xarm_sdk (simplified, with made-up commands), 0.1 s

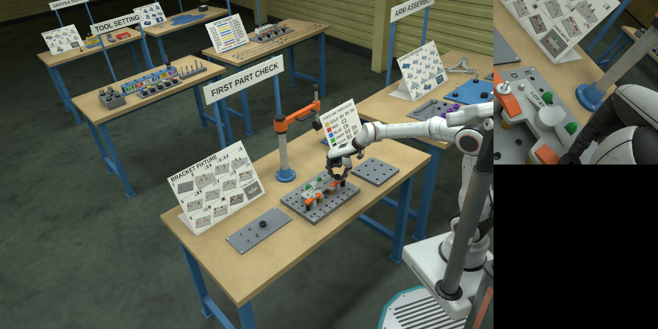R 557 298 112, 3 3 -100, 70 71 4, 14, tips 21 41 176, 22 90 178, 9 64 89, -15 60 80, -31 60 72. Base. Camera -709 918 1211, 81 -13 -57, -25 -96 -14
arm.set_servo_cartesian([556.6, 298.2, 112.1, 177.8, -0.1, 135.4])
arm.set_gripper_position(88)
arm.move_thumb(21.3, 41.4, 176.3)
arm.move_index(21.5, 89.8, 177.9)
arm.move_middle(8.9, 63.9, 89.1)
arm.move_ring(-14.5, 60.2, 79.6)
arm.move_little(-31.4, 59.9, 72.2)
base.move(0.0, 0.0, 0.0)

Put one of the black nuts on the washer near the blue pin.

arm.set_servo_cartesian([556.7, 297.9, 110.7, 177.7, -0.1, 135.4])
arm.set_gripper_position(3)
arm.move_thumb(22.5, 59.3, 171.6)
arm.move_index(23.9, 72.6, 172.9)
arm.move_middle(8.7, 64.0, 89.2)
arm.move_ring(-14.8, 60.6, 79.5)
arm.move_little(-30.8, 59.8, 72.1)
base.move(-0.1, 0.1, 0.0)
